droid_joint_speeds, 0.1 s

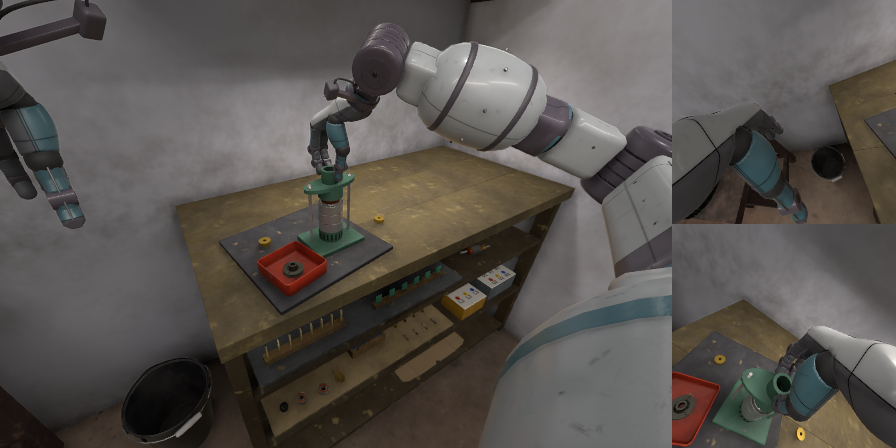R joints -3 87 60 117 72 -80 41, 628 -556 206, 2 -1 -100, 96 -29 2, 29, tips 21 28 153, 35 79 154, 9 77 154. L joints 141 20 -80 103 70 -96 81, 722 -110 282, 0 0 -100, -100 0 0, 119, tips 22 14 152, 30 -130 154, 6 -130 154. Torso joints 278. Camera 234 -71 449, 52 -67 -53, -79 -61 0

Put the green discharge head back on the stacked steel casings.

[-0.02, -0.02, -0.03, 0.01, -0.03, 0.03, 0.01, 0.88, 0.000, 0.000, 0.000, 0.000, 0.000, 0.000, 0.000, 0.000, 0.000, 0.00, 0.00, 0.00, 0.00, 0.00, 0.00, 0.00, 0.00, 0.000, 0.000, 0.000, 0.000, 0.000, 0.000, 0.000, 0.000, 0.000, 0.000]
